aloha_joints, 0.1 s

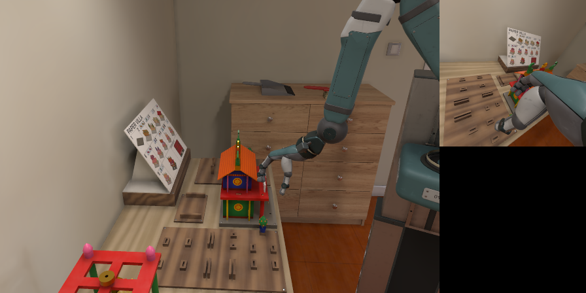R joints 89 28 144 -35 34, 100 -418 251, 34 -16 -93, -42 -91 0, 73, tips 15 3 124, 21 90 126, 4 91 126. Torso joints 789. Base. Camera 880 -156 745, -79 -44 -42, -48 87 -1
[1.549, 0.492, 2.519, -0.604, 0.591, 0.76, 0.015, 0.003, 0.124, 0.021, 0.090, 0.126, 0.004, 0.091, 0.126, 0.789, 0.000, 0.000, 0.000]

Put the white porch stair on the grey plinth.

[1.550, 0.492, 2.518, -0.604, 0.590, 0.76, 0.016, 0.003, 0.124, 0.021, 0.090, 0.126, 0.004, 0.091, 0.126, 0.789, 0.015, -0.001, -0.124]
